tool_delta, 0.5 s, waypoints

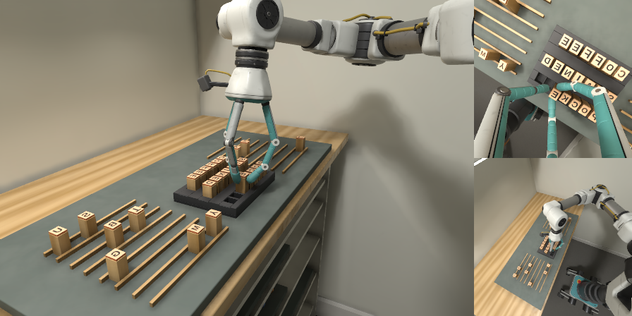R 5 267 588, -9 98 -15, 46 18 87, 19, tips 0 -15 198, 15 6 199, -15 6 199. Base. Camera 339, 0 36 93, 100 1 0

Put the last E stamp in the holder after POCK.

R500502509500500500485t500500500i494499499m506499499
